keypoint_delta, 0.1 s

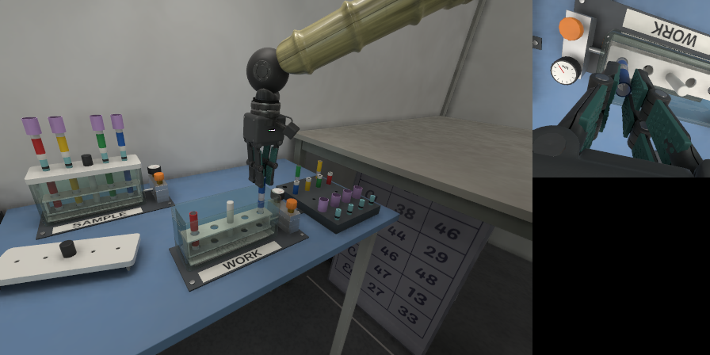R 2 229 529, -1 100 0, -82 -1 -57, 15. Camera 1244, 2 40 92, 100 -6 0

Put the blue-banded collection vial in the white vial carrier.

R500516500496500497505501504
